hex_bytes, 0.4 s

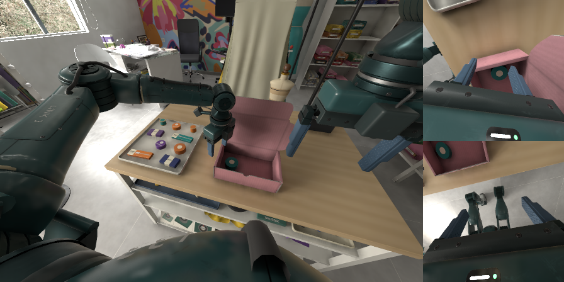R 207 188 168, 0 100 0, 96 0 -27, 110. L 25 381 382, -3 100 7, 68 -3 73, 66. Base. Head 16 42. Camera 481, 0 67 74, 100 0 0

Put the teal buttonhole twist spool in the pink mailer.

800800800800800800000CF271F88B737913B5A662800800800800800
